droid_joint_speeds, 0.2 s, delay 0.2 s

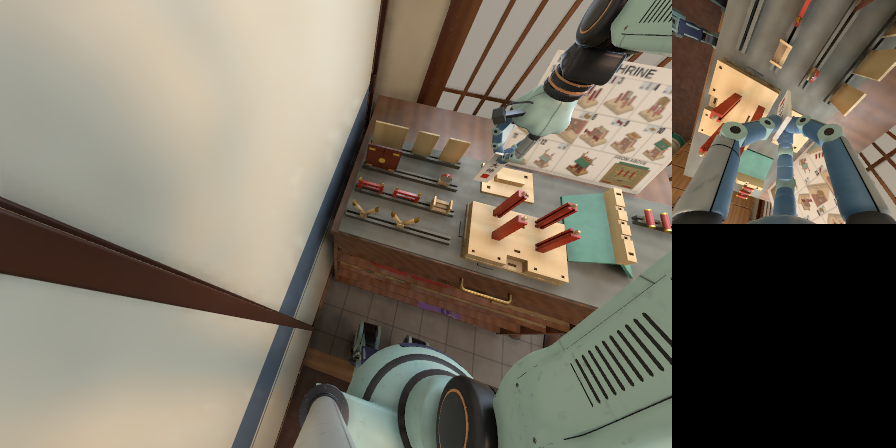R joints 2 16 91 0 66 -1, 483 -15 223, -2 0 -100, 100 -1 -2, 2, tips 0 -11 147, 6 5 145, -5 5 145. Torso joints 276. Base. Camera 30 228 641, 40 12 -91, 30 -95 0

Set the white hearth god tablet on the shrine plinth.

[0.45, -0.09, -0.03, 0.04, 0.17, -0.46, 0.97, 0.000, 0.000, 0.000, 0.000, 0.000, 0.000, 0.000, 0.000, 0.000, 0.000, 0.000, 0.000, 0.00]
